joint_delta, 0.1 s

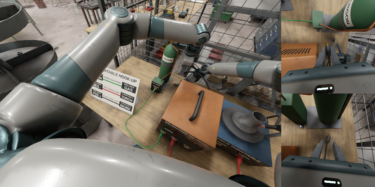R joints 90 30 -129 71 -54 31 -40, 758 -198 63, 22 39 -90, 87 -49 0, 41. L joints 98 -2 -101 74 91 -75 -22, 669 -141 259, 19 -6 -98, 97 -15 20, 20. Torso joints 813. Base. Head 14 55. Camera 127 15 706, 55 14 -82, 24 -97 0

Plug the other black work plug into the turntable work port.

R466473508472456476571500 L500501500500500501500480 T501 B500500500
